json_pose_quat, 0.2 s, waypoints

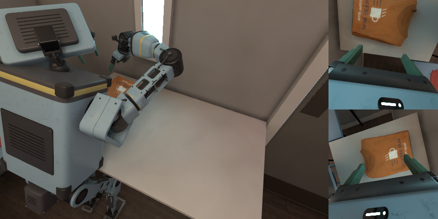R 478 6 317, 5 47 -88, 99 -10 0, 110. L 486 210 310, -3 -24 -97, -99 11 0, 110. Base. Camera -310 -577 887, 68 23 -70, 37 -93 5
{"right": {"position": [0.478, 0.006, 0.317], "rotation": [0.162, -0.720, -0.649, -0.182], "gripper": 0.110}, "left": {"position": [0.486, 0.210, 0.310], "rotation": [0.093, 0.662, -0.739, 0.081], "gripper": 0.110}, "base": [0.000, 0.000, 0.000]}

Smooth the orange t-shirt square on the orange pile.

{"done": true}
